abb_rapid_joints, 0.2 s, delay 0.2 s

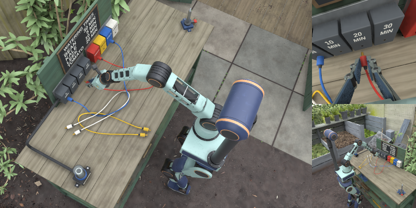R joints -8 48 -8 92 56 3 -50, 742 26 91, 62 0 -79, 0 -100 0, 18. Torso joints 388. Base. Camera 65 707 1777, 15 -40 -90, -89 -46 6
MoveAbsJ [-8.1,48.3,-7.5,92.3,55.9,3.0,-50.2], vmax, fine, tool0;
g_MoveTo 18.1;
Set_torso [388.4];
Set_base [0.0,0.0,0.0];

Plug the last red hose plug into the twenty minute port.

MoveAbsJ [-10.3,50.2,-11.7,88.6,55.8,6.4,-48.1], vmax, fine, tool0;
g_MoveTo 0.0;
